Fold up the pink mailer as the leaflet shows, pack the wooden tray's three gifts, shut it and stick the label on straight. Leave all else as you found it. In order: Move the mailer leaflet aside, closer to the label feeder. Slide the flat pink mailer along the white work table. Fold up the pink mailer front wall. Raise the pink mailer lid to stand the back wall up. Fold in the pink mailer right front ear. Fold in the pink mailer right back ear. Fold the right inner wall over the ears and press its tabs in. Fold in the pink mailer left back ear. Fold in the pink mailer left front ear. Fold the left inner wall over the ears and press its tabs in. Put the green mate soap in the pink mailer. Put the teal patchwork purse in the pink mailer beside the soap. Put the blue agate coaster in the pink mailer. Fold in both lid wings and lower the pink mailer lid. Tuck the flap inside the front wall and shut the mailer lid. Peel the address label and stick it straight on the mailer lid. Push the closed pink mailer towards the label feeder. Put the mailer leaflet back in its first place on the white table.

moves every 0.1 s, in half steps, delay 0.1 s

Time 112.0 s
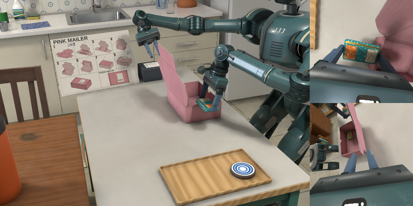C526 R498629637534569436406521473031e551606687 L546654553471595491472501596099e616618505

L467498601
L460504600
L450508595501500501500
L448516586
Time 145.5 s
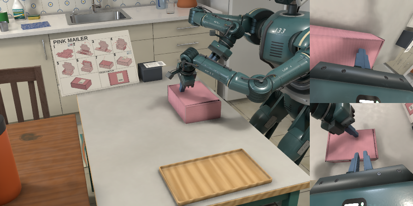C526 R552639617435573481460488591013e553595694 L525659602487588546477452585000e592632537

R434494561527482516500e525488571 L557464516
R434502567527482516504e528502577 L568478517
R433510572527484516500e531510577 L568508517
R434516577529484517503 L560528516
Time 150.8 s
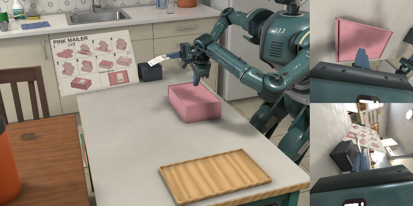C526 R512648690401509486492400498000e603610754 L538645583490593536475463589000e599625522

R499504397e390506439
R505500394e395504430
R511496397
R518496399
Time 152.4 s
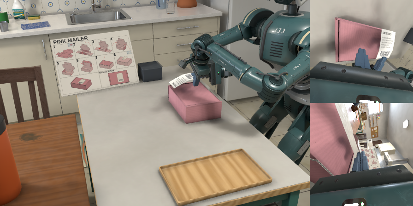C526 R540646613401509488491400498000e558641685 L538645583490593536475463589000e599625522

R538504461e544564456
R526502475e527536471
R512502487e514516485
hold
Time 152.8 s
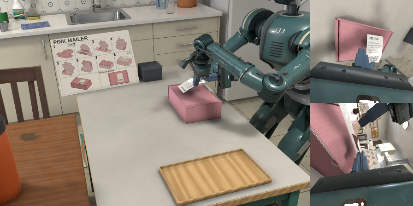C526 R548647605401509489491400498000e567656675 L538645583490593536475463589000e599625522

hold
hold
R497512505e512514513 L487506522492500497500
R496524511e524528524 L473512545482500495500
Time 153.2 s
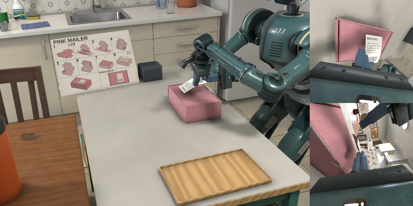C526 R548647605401509489491400498000e568656675 L538645583490593536475463589000e599625522

R496530514e531534526 L467514559476502494500
R498530510e531532523 L468516555476500494500
R501528504e527528516 L473522548476500494500
R503522503e522522510 L476530542476500494500
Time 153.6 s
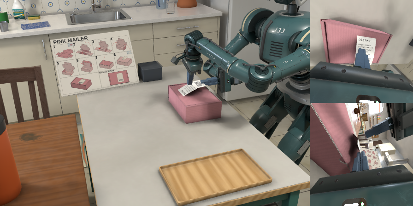C526 R547653607401509489491400498000e573663680 L532648594494598522474478594000e589619536

R504518502e519518507 L484544527473500494500
R503512500e518514505 L492550512473500494500
R501508499 L498542504483500496500
L500528500
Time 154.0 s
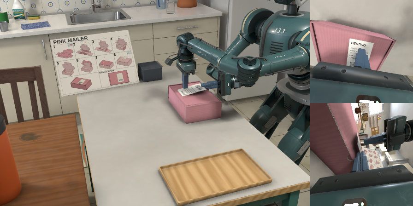C526 R548657607401509489492400498000e578667682 L528656600499600503474497596000e584617550

L501520499
L500516500
L500514500
hold
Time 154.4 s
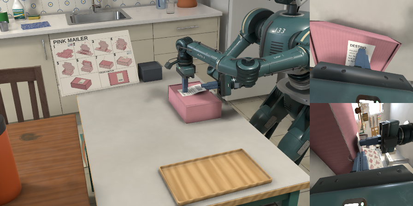C526 R548657607401509489492400498000e578667682 L528660600500600500474500596000e584619551

L500512500
hold
R501500501500500500512
R501496501e507506499 L500510500
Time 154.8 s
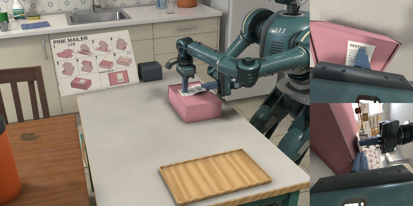C526 R548657607401509489492400498000e578667682 L528660600499600500474500596000e584619551

R506492500e513512499 L499508499
R530498498501494499500e534526505 L499506499
R557498492500484500500e549534510
R558498478499474499500e533522513
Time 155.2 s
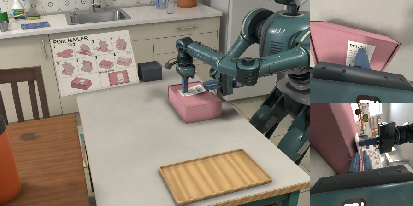C526 R552656607401509486492400497012e581670682 L528660600500600500474500596000e584619551

R540498464500468500500 L499504499
R531498459500466500500 L499492499
R529498458500464500500 L504480502
R532496458500464500500 L532480509
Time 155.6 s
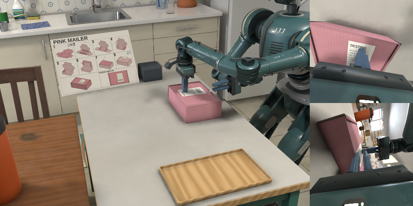C526 R561656600407509464492400496012e585672685 L528659599500600500474500596000e584619551

R534496457500464500500 L556492515
R532498458500464500500 L543512510
R534498460500464500500 L517524504
R534498460501464499500e474478510 L503522500
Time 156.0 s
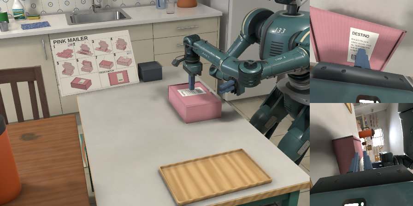C526 R568655590420508441494400494012e582670688 L536659602499600500474500596000e585620547

R534498460501464499500e471476507
R535498461500464500500e471476507 L499490501
R535498461500464500500 L504478502e497480497
R535496461500464500500 L535478509e501474483
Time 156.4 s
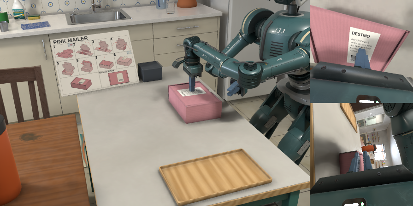C526 R575654582438508422496400493012e577665690 L536659602500600500474500596000e585622547

R533496465500466500500 L563494517e507486472
R523498477500478500500 L549514513
L520524504
L503522500
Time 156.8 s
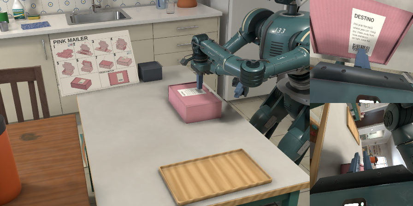C526 R581653576455508411497400492012e572661690 L546659604499600500474500596000e586619543

L500508500
L499488501
L500476500500500500540
L500478500
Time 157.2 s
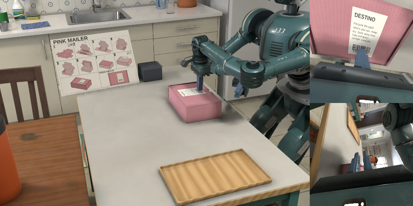C526 R581653576455508411497400492012e572660690 L545659604500600500474500596000e586620543

hold
hold
hold
hold
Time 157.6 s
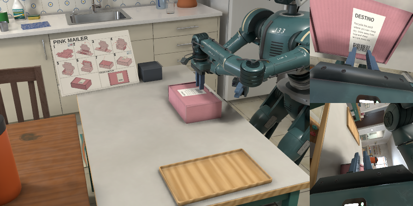C526 R581653576455508411497400492012e572660690 L546658604500600500473500596034e586618543

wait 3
L500502500
L500506500
L500518500
L500528500
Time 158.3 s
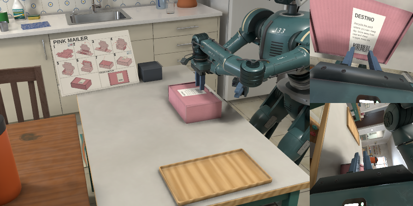C526 R581653576455508411497400492012e572660690 L546658604500600500473500596040e586619543

L500522500499500499500
L500512500
L500512500499500499500
hold
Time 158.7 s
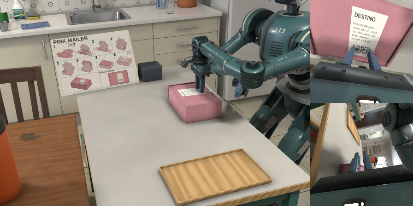C526 R581653576455508411498400492012e572660690 L546661604500600499473501596040e586620543

hold
hold
hold
R496500498
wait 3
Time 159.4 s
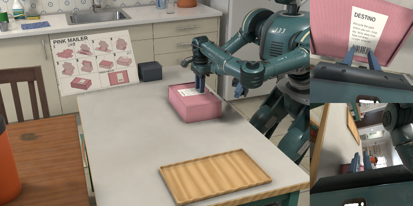C526 R581653575455508411498400492012e572660690 L546661604499600499473501596040e586620543

L500512500501500499500
L500508500504500499500
L500492500
L494476500501500499500
L464476492
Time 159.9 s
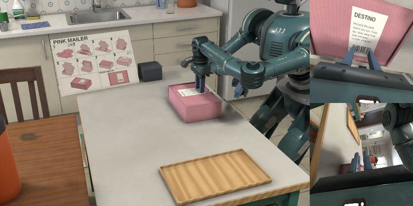C526 R581653575455508411497400492012e572660690 L546661604500600500473500596040e586620543

L439492485
L451514487
L482528495
L499526499497500500500
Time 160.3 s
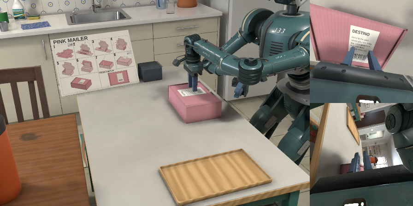C526 R581653575455508411497400492012e572660690 L537659602500600500473500596040e585618546

L500514500
L500514500500500500500
L500510500504500502500
L500494500503500500500
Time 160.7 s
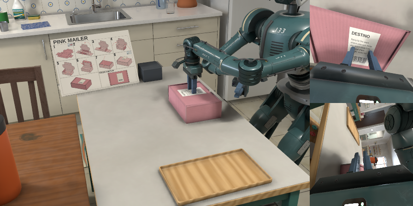C526 R581653575455508411498400492012e572660690 L536661602500600499473500596040e585619547

L495478497500500497500
R500500500 L464476489
L439492485
L453516489e493490522
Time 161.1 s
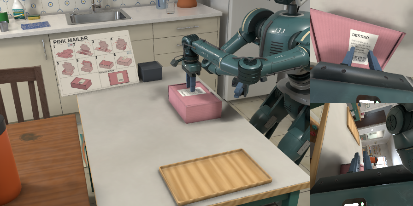C526 R581653575455508411498400492012e572660690 L533657601500600500474500596040e584617548

L480528496
L499524499499500501500
L501516501
hold
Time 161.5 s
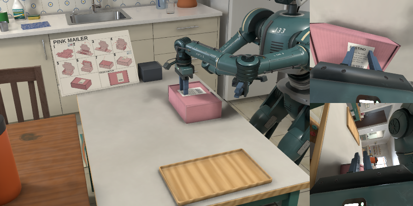C526 R581653575455508411498400492012e572660690 L527660599500600500473500596040e583616551

L501510499504500499500
L506476492506500500500
L515440481508500501504
L531428459517500504500
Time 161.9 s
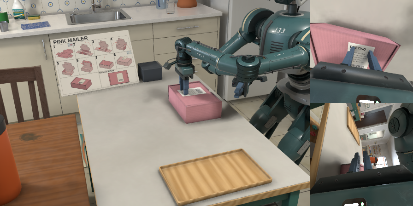C526 R581653575455508411497400492012e572660690 L528659599500600501474499596040e584616550

L546444440525500507503
L554458428531500508500
L557462428531500508503e569518391
L557460428531500508500
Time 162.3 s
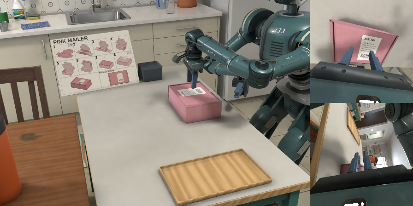C526 R581653575455508411497400492012e572660690 L536646588495598517474482595047e591617531

L552464432529500506500
L532478458520500504500
L511492485
hold
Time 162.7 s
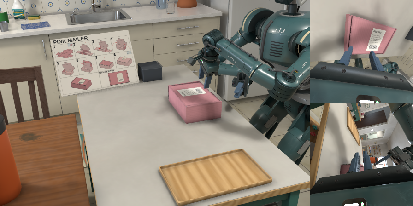C526 R581653575455508411498400492012e572660690 L546639575490593536476463590050e606620513

hold
R460478509500500500504 L502506496498516504503
R418456519500500500509 L502510490495530510505
R400452532 L501514486495536512500
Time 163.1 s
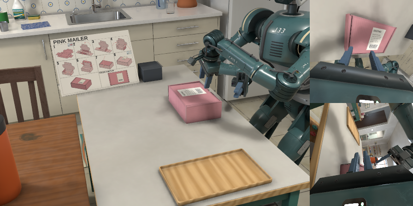C526 R578652576455508411497400492016e570658691 L547639574490593536480462591053e606620513

R404458539503502500504 L502514485495536512500
R405462552505504503500 L502512485495536512500
R407468561505506506504 L501512486495536512504
R411476571507508507500 L502512487495536512500
